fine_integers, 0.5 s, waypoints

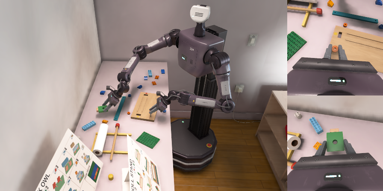R 739 -165 73, 68 -22 -71, -30 -95 0, 56. L 478 51 76, 61 -40 -68, -55 -83 0, 20. Base. Camera 1196 1118 1177, -42 -68 -60, -85 53 -1
73932,-16547,7262,27629,-4300,11484,5596,47766,5100,7552,25729,-7815,11224,2013,0,0,0

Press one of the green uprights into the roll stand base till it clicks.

73925,-16608,7254,27724,-4177,11457,4662,47558,5111,6906,25707,-7836,11218,0,-3,8,-2
